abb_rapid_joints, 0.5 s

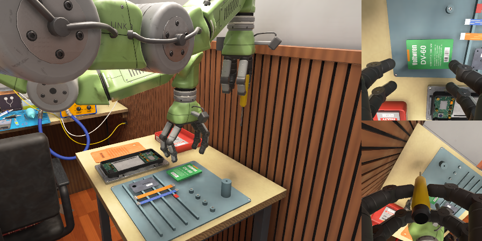R joints -12 36 37 46 105 164 -90, 627 -87 1061, 0 0 -100, -89 -46 0, 11, tips 19 -14 130, 18 13 131, -18 6 130, -18 -6 130. L joints -20 23 19 64 131 132 143, 560 26 888, 0 0 -100, -99 14 0, 74, tips 19 45 147, 18 -45 147, -18 -45 147, -18 45 147. Torso joints 770. Base. Camera 116 -478 1218, 61 72 -34, 76 -65 0
T_ROB_R: MoveAbsJ [-11.6,35.6,36.8,45.7,105.4,164.1,-90.2], vmax, fine, tool0;
T_ROB_R: g_MoveTo 11.0;
T_ROB_R: Set_thumb [18.7,-14.3,130.4];
T_ROB_R: Set_index [18.4,12.7,130.9];
T_ROB_R: Set_middle [-18.4,6.0,129.7];
T_ROB_R: Set_ring [-18.4,-5.6,129.7];
T_ROB_L: MoveAbsJ [-19.9,22.7,18.5,63.6,131.2,132.3,143.5], vmax, fine, tool0;
T_ROB_L: g_MoveTo 74.1;
T_ROB_L: Set_thumb [18.6,45.0,146.8];
T_ROB_L: Set_index [18.4,-45.1,146.8];
T_ROB_L: Set_middle [-18.4,-45.5,146.6];
T_ROB_L: Set_ring [-18.4,45.4,146.9];
Set_torso [769.6];
Set_base [0.0,0.0,0.0];

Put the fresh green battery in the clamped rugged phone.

T_ROB_R: MoveAbsJ [-11.6,35.6,36.9,45.7,105.4,164.1,-90.2], vmax, fine, tool0;
T_ROB_R: g_MoveTo 0.0;
T_ROB_R: Set_thumb [18.2,-5.8,126.3];
T_ROB_R: Set_index [21.4,-2.1,122.0];
T_ROB_R: Set_middle [-18.4,-5.4,122.2];
T_ROB_R: Set_ring [-18.4,5.8,122.2];
T_ROB_L: MoveAbsJ [-21.5,22.3,17.7,64.1,132.2,130.9,145.9], vmax, fine, tool0;
T_ROB_L: g_MoveTo 74.3;
T_ROB_L: Set_thumb [18.6,45.2,146.8];
T_ROB_L: Set_middle [-18.4,-45.4,146.7];
T_ROB_L: Set_ring [-18.4,46.1,146.9];
Set_base [0.1,0.0,0.0];
